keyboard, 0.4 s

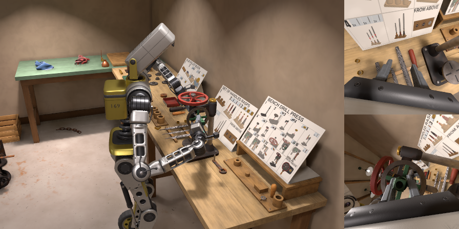R 155 725 1432, 10 -22 97, 45 88 16, 29. L 136 832 1767, 53 84 -10, -18 0 -98, 50. Base. Camera 1005, 1 44 90, 100 -1 0

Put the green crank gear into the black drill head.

R> a13 w35 x29
